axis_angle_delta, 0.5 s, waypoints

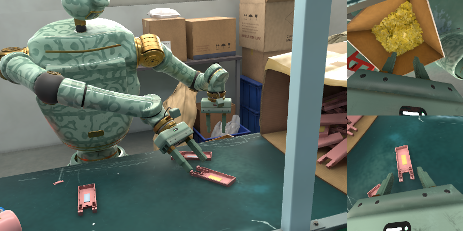R 595 252 33, 63 44 -64, 57 -82 0, 63. L 288 448 -11, 1 -1 -100, -46 -89 1, 45. Camera 1409 -29 481, -91 25 -33, 28 96 -5

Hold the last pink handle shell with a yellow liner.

right position: 0.0 0.0 -1.5; rotation: 0.58 -0.67 0.47 0.2
left position: 0.0 0.0 0.0
